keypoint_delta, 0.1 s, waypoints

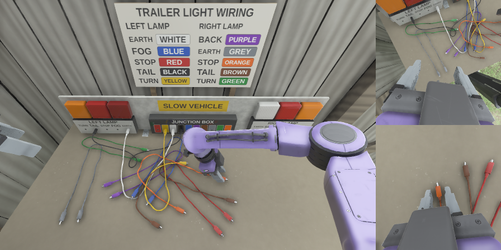R 125 589 298, 49 86 -13, -26 0 -97, 31. L -404 321 248, 21 92 31, 83 0 -55, 80. Base. Head 0 46. Camera 622, 0 72 69, 100 0 0

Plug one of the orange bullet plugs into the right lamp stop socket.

R502514499500500500500500500 L501500500499501499500500500 B500500500 E499500
